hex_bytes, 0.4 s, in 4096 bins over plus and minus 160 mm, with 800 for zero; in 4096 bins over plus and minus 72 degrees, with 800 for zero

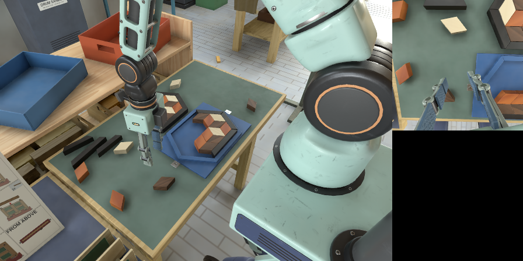R -123 564 474, 0 100 0, 34 0 94, 50. Base. Camera 1343, 0 71 70, 100 0 0

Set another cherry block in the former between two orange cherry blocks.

94D3348097FD803897A32800800800
